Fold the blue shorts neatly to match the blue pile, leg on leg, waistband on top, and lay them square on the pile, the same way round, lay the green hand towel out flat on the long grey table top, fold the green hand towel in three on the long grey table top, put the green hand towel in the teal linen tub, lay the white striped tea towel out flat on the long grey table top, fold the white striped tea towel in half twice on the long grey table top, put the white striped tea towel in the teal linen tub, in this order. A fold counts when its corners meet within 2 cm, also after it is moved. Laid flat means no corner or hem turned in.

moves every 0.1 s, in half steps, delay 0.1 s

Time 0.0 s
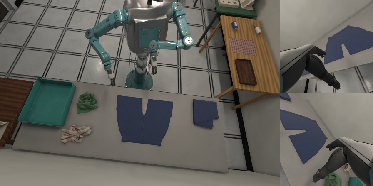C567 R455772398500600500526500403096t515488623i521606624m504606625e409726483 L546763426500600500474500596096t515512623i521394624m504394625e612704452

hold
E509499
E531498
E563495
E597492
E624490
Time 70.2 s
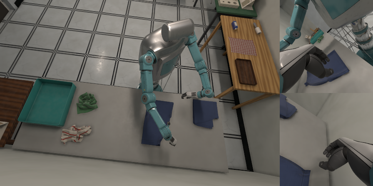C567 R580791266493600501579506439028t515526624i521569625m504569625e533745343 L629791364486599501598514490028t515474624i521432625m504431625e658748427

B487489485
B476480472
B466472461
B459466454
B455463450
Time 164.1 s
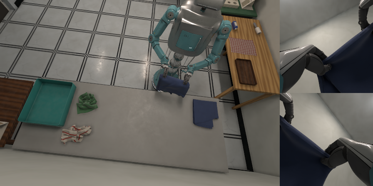C567 R576764404479530407492405471005t516538623i522558625m505558625e555767522 L620764387456530416513595527004t517459622i521440625m505439624e709768466

B510571453
B510572452
B510572453
B510571453
B510570453
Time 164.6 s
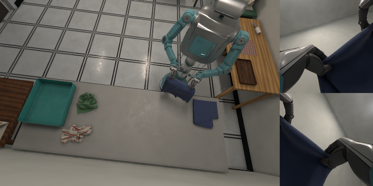C567 R591764398463530412488405473005t516538623i522558625m505558625e591767518 L632764374441530425517595524004t517459622i521440625m505439624e733768436

B509569454
B508567456
B508564458
B508561460
B507557463
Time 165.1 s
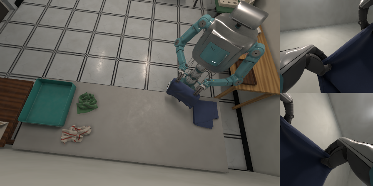C567 R603764392450530419484405475005t516538623i522558625m505558625e625767509 L639764362430530435521595521004t517459622i521440625m505439624e750768404

B507552466
B506547469
B505542472
B504537476
B503531480
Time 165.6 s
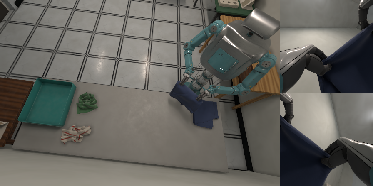C567 R612764385440530426481405477005t516538623i522558625m505558625e649767499 L644764350423530444523595519004t517459622i521440625m505439624e759768378

B502524484
B502517489
B501511493
hold
hold
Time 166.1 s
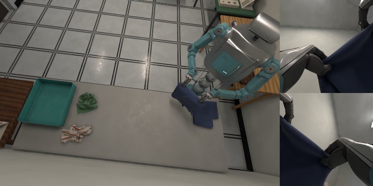C567 R615764381436530429479405479005t516538623i522558625m505558625e658767493 L646764345420530448524595517004t517459622i521440625m505439624e763768367

hold
hold
hold
hold
hold
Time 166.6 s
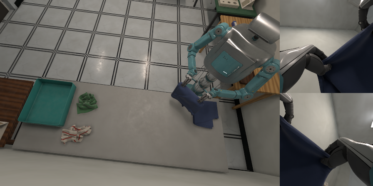C567 R615764382436530429479405479005t516538623i522558625m505558625e659767493 L646764345420530448524595517004t517459622i521440625m505439624e763768367

hold
hold
hold
hold
hold
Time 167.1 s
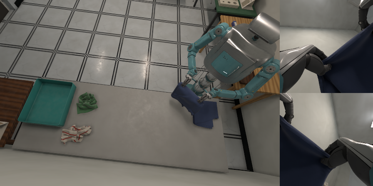C567 R615764382436530429479405479005t516538623i522558625m505558625e659767493 L646764345420530448524595517004t517459622i521440625m505439624e763768367

hold
hold
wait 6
R498502493504500495500 L500500494504500495500
R496506486508500491500 L499502489508498491500
R496506480510500485500 L499504480512498486500
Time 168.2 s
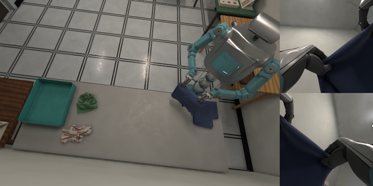C567 R615764381437533430477405477005t516538623i522558625m505558625e659767493 L646765345420533449526595519004t517459622i521440625m505439624e763768367

R496506478514500481500 L497506476516500482500
R495506475518500479500 L497506473518500479500
R497508473520500477500 L498506472520500477500
R497508470521500476500 L497508470521500476500
R495508472521500476500 L495508472521500476500
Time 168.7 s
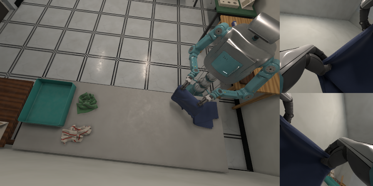C567 R614767374445553436461416464005t516538624i522558625m505558625e661769487 L645767338429554455542584534004t517459622i521440625m505439624e763768367

R495508475522500474500 L494508473521502476500
R496510478522500474500 L495508475521502476500
R496508478522500474500 L496508478522500474500
R497510479521500476500 L496508480522500474500t500489496
R496508480521500476500e464474466 L496508480521500476500
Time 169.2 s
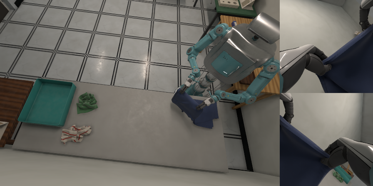C567 R613770368459576449443435449005t516538624i522557625m505558625e653764478 L644770332443576468559565548004t517459622i521440625m505440624e759762355

R496506483522500474500 L496508483521500476500
R495506485522500474500 L496506483522500474500i500511496
R496506486520500475500 L496506486522500474500e472464465
R496504489520500475500 L496506489521502476500
R497504492521500476500 L496506489521502476500
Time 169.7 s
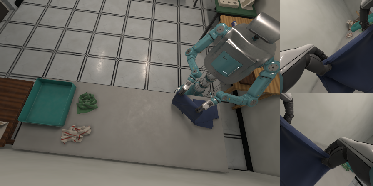C567 R613773365476590463432458440005t516538624i522557625m505558625e645758469 L644773329460590483570542557005t517460622i521441625m505440624e752754346

R497504492521500476500 L497504492521500476500
R497506495521500476500 L497504495521500476500
R500504497521500476500 L500504497521500476500
R506504500521502476500 L504502498521502476500
R511502502521502476500 L508502499521502476500
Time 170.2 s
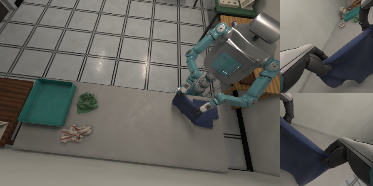C567 R613775364500599483426489434005t516538624i522557625m505558625e642751459 L644775328483599503577511562005t517460622i521441625m505440624e744746342

R519504503521502473500 L514504499520502475500
R521502503520504475500 L518504500520504475500
R524504505521504476500 L521502500521504476500
R532504506521504476500 L526502501521504476500
R534502506520504475500 L528504501520504475500
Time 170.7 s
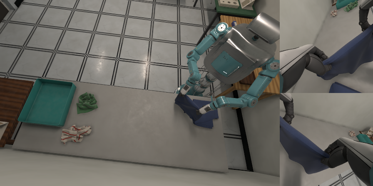C567 R620776365523597502425518437005t516538624i522557625m505558625e642745450 L649776328506597522579482559005t517460622i521441625m505440624e737740340

R539504507520504475500e504480474 L533504502520506475500
R542504507520506475500e500478476 L536504502520506475500
R549506508520508475500e499480480 L538504499518506473500
R553506506520508475500e499482483 L541506499518508473500
R559506506517508475500e499484486 L547506498518510473500
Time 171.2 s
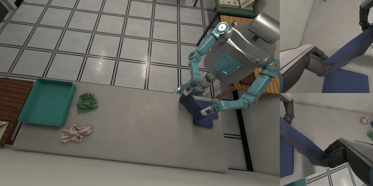C567 R632777368545588516429546447005t516538624i522557625m505558625e643740443 L659777329530588537574454550005t517460622i521441625m505440624e733736339

R565506504517510475500e501486487 L554508496517510475500
R574508503515512476500e499488492 L558508492515512476500
R581510502514516478500e498492496 L560510489514516478500
R585510503510520479500e497498500 L558510485511518481500
R585508503507522482500e496500505 L556510485507522482500
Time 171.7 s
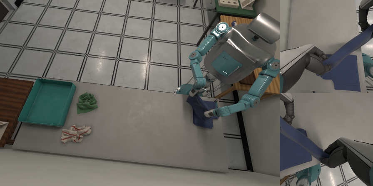C567 R652779368564574521436567462005t516538624i522557625m505558625e642737441 L675779328552573543566433533005t516460622i521441625m505440624e733733337

R585508503506522484500e496502505 L552508487506524484500
R588508502508524485500e507512504 L549508487506524487500
R588508502506526487500 L547508485505526488500
R589508501502526489500 L546506487504526490500
R588508500501528490500 L545506488501526490500e519494487
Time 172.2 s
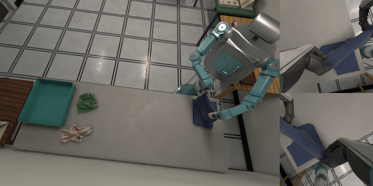C567 R673781369576565510438576478005t515538624i522557625m505558625e644740442 L687781324568564535563424517005t516460622i521441625m505440624e737733335

R589506498502528491500 L545506488501528490500e523488483
R589506495501528493500e522514496 L543506490501528493500e527486481
R589506495501528493500e508498491 L543506490501528496500e531488482
R582504494500526494500e502488486 L539506492500526497500e532492485
R575504493500522497500e506486481 L535506493500522497500e527494487
